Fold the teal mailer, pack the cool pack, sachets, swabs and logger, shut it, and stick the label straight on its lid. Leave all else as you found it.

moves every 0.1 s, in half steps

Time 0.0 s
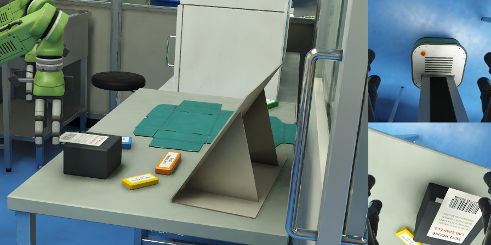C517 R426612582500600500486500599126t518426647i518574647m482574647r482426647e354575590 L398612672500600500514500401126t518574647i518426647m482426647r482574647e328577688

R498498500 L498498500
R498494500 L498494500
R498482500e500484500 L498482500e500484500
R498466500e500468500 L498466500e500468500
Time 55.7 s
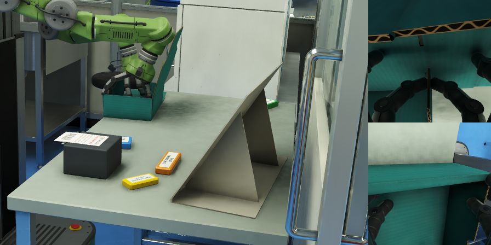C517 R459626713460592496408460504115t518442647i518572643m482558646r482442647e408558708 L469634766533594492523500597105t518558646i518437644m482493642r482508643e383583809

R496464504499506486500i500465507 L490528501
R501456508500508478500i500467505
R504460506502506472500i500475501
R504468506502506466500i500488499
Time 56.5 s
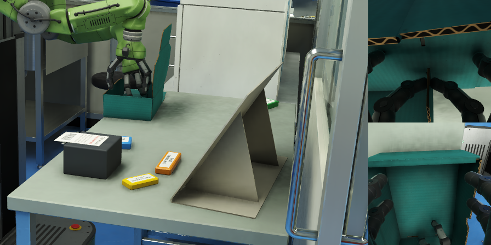C517 R460613716497600500401497512096t519441647i518553648m482557646r482442647e387563706 L469634765532594492523500597105t518559646i518439644m482493642r482508643e382583809

hold
L490528505
hold
hold
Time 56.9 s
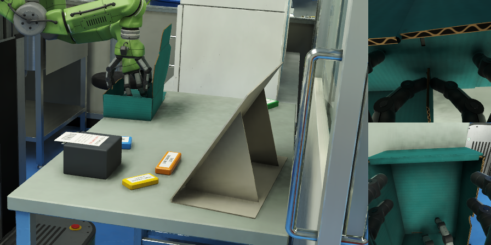C517 R461612716500600500401500513100t519442647i518558647m482557646r482442647e386563706 L469634765532594492523500597105t518559646i518439644m482493642r482508643e382583809

hold
R498500500
hold
R498500500
hold
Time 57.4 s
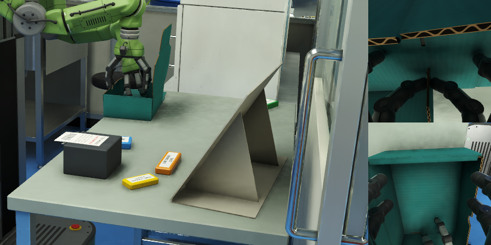C517 R460612716500600500401500513100t519442647i518558647m482557646r482442647e385563706 L469634765532594492523500597105t518559646i518439644m482493642r482508643e382583809

hold
R500504500t499502500m500498501 L490526505
R502528500t499505500i500496500m500496501r500504500 L490518505t500499501m500503499r500497499
R502554500 L490510505t500501500i500500501m500499500r500501500
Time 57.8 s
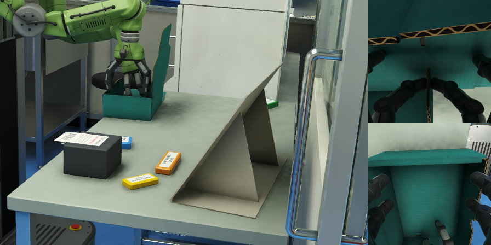C517 R460616716500600500401500513095t518445647i518556647m482555647r482444647e385564706 L468634766532594492523500597105t517559646i518438645m482492643r482508643e382583809

R500566502i500496500m500497500 L492502505i500499500
R498564502t500502500i500494500m500494500r500505500 L494494502t500503500i500498500m500498500r500502500
R498560500t500515500i500476500m500476499r500523500 L494490502t500503500i500498500m500498500r500502500
R498554500t501500500i500498500m500499500r500501500 L490488501502500502500t500504499i500496499m500497500r500503500
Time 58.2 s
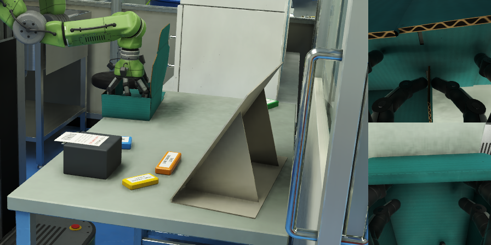C517 R461630716500600500401500513072t518454647i518542647m482541647r482457647e384570706 L467632766531595493524500597110t518562646i518436645m482490643r482510644e382582810

R498542500i500506499m500507499 L480492499505494512500t500505500i500494501m500483503r500516502
R498532500i500512499r500489499 L472496500510488523500t501507500i500490501m500471503r500528502
R498526500500498500500 L470496502512486527500t501509501i500492502m500462503r500537503
R496528498m500502500 L471494512514486527500t501508500m500459501r500540501
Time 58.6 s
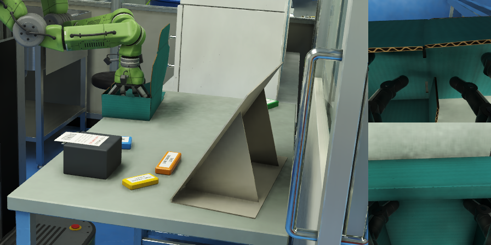C517 R461635716500600500401500513090t519447647i518553646m482553646r482451646e385572706 L461631767516599501516496599126t518572646i518425646m482458647r482542647e386582808

R494528498i500501501r500495500 L485490545517490521500t500505500m500464500r500536500
Ri500501501m500500501 L499484578521494513500m500475499r500526499
Rr500493500 L507480600525496508500
Rt499500500i500501502r500493501 L512478609526498506500
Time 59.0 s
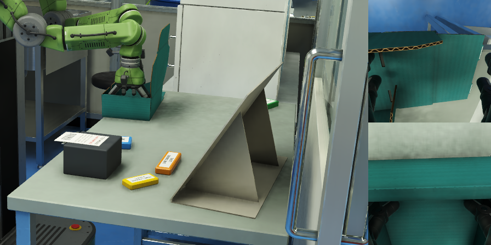C517 R461635716500600501401500513090t519447647i518553646m482553646r482451646e385572706 L460627785507598517512482598126t518575646i518425646m482427646r482574647e387579806

Rr500492501 L512478611526498504500t500499501
R492528499r500491501 L503480608526498504500
Rm500500501r500490500 L480484588520498503500
Rr500489500 L450490564514500501500
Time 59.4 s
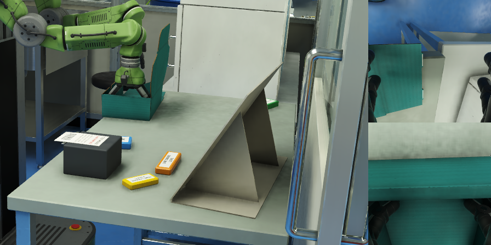C517 R461635716500600500401500512090t518447647i518553646m482553646r482451646e385572706 L457623806505595531512469594126t518574647i518426646m482426646r482574647e383576805

Rm500500501r500488500 L421498540510500501500
Rr500488500 L407504514
Rr500487500 L436512468
Rr500487500 L477520431
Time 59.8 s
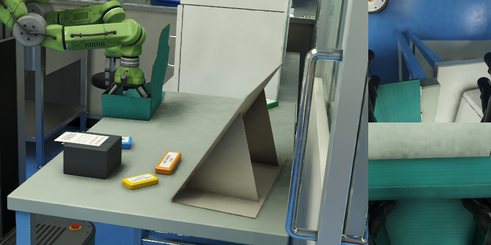C517 R461635716500600500401500512089t518447647i518552647m482552647r482444647e386572706 L441624805505594534512465593126t518574647i518426646m482426646r482574647e368573812

L522516442
Ri500503501m500502501 L552506470
Rr500493500 L571500479
Rr500494500 L576498475
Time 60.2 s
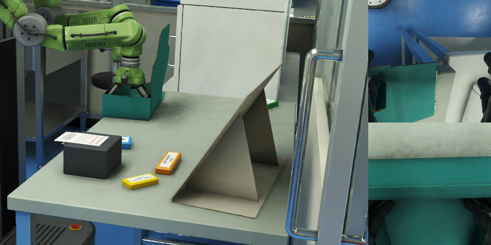C517 R461635716500600501401500512090t518447647i518553647m482553647r482444647e386572706 L452626798504594534512465593126t518574647i518426646m482426647r482574647e379576810

Rr500495500 L573496461
Rm500502500r500496500 L562496446m500499500
L543496431
Ri500502501r500497500 L523498422
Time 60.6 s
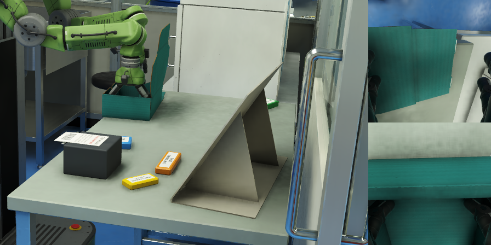C517 R462635716500600501401500512091t518447647i518553647m482553647r482444647e386572706 L463625785504594535512465593126t518574647i518426647m482426647r482574647e394577803

L503498424
Rr500497500 L489500431
Rr500498500 L476502446
L471502462
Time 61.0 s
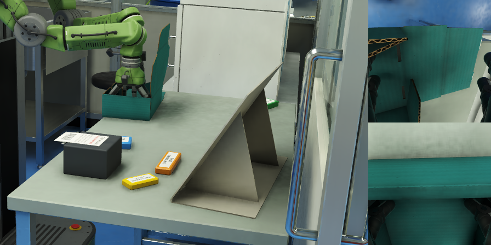C517 R462635716500600500401500512091t518447647i518554647m482554647r482445647e386572706 L459625772505594535512465593126t518574647i518427647m482426647r482574647e399577799

Ri500501501 L481502483
Rt500504500i500494501m500494501r500506501 L496500500
Rt500510500i500485501m500485501r500515501 L516496529
Rt500515499i500477499m500477499r500524500 L532492558i500499499
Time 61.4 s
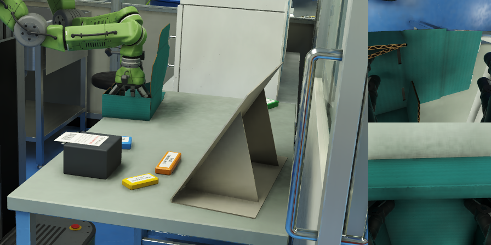C517 R461635716500600501401500512087t518450647i518553646m482553647r482446646e386572706 L460624775504594534512466593126t518574647i518426647m482426647r482574647e398577800

Ri500478500m500479500r500522500 L532494584
Rt500506500i500485500m500485500r500516500 L516500593500504500500e465498520
Rt500497501i500494501m500496501r500507501 L476506564504522502500
Rt500493501i500498501m500499501r500503501 L440510524506542506500i500500501
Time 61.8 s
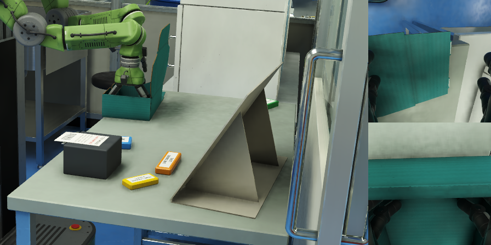C517 R461635716500600501401500512070t518460647i518546646m482544646r482454646e385571706 L459624790507594534522465591126t518574647i518425646m482426647r482574647e390576804

Rt500491501i500500501m500502501r500500501 L422514505507552508500
Rt500492500i500502501m500503501r500499501 L422514501507554508500
Rt500494500i500503501m500504501r500498501 L422514503507552508500i500501500
Rt500495500i500503501m500505501r500496501 L424514503507552508500
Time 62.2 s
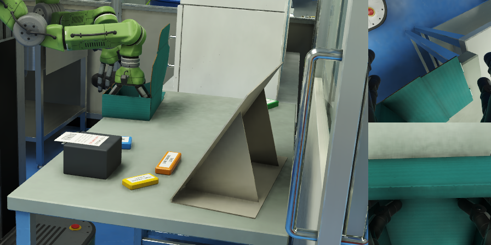C517 R461635716500600501401500512080t518451647i518547646m482545646r482455646e386572706 L441627791516593534558463573126t518574647i518426647m482426647r482574647e375574818

Rt500499499m500504500r500497500 L422514503505552508500
Rt500496499i500507500m500509500r500491500e490506499 L428512505505548508500e490484591
Rt500497500i500508501m500510500r500489500 L458508503502528506500
Ri500509501m500512500r500487500
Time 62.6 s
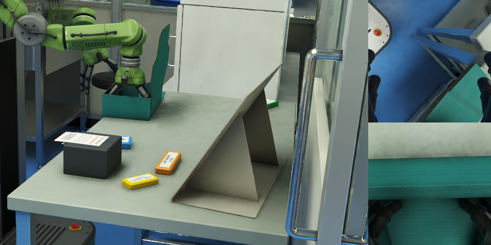C517 R462635716500600500401500512085t518447647i518548646m482547646r482454646e386571706 L429629792522593531577464553126t518574647i518426647m482426647r482574647e372570835

Ri500510501m500513500r500486500 L502500498500500502500
Ri500510501m500512500r500487500
R502500498500500500500i500511501m500509500r500487500
Ri500512501m500502500r500487500
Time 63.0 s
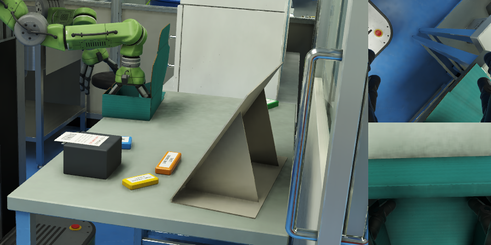C517 R462634716499600500401499512093t518447647i518557647m482560646r482442646e386571706 L429629792521593531577465553126t518574647i518426647m482426647r482574647e372570835

Ri500504500m500495501r500493500
Ri500496499m500494500r500504500
Ri500495500m500495500r500505500
R496502500i500494500r500506500
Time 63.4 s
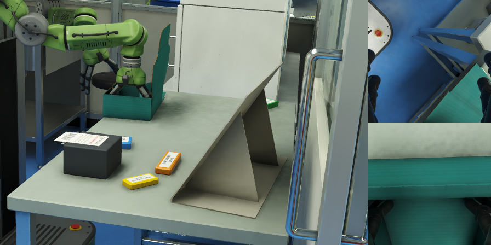C517 R462635716500600500401500512092t518447647i518555647m482554646r482444646e386571706 L430629792521593531577465553126t518574647i518426647m482426647r482574647e372570835

R494512498 L498500498
R492526497i500496500m500499500r500503500 L498500498500500498500
R490530497 L500500498
R490530497500502500500i500495501
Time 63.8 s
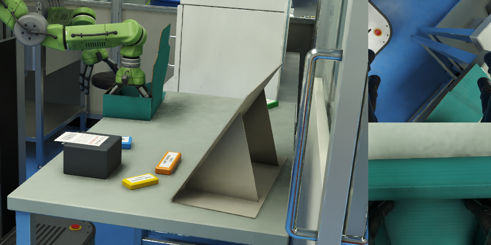C517 R462635716500600500401500512092t518447647i518554645m482554646r482444646e386571706 L429629792522592531577464553126t518574647i518426647m482426647r482574647e373570836

Rt501500500m500499501r500504501
Rr500505501
Ri500495502m500499502
Rr500506501
Ri500494502m500498502
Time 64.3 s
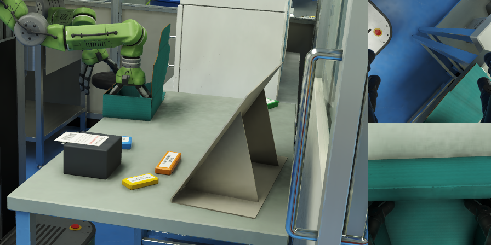C517 R462635716500600501401500512092t519447647i518555646m482554646r482445646e386571706 L429629792522592531577464553126t518574647i518426647m482426647r482574647e373570835

Rr500507502 L504500498
hold
Rt500501500i500493502
Rr500508501
hold
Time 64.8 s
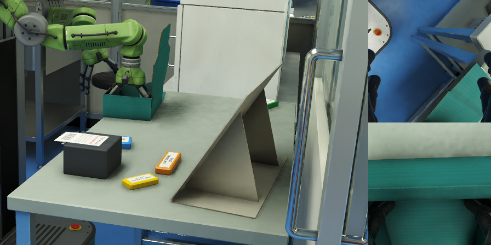C517 R462635716500600501401500512091t519447647i518555646m482554646r482445646e386571706 L429629792522592531577464553126t518574647i518426647m482426647r482574647e373570835

Rr500509501e488508499 L502506500502506500500e502508506
Ri500492502m500497501 L500530500506528498500
L500550500512548493500
Rt500499500i500491502r500510501 L498560500511556491500
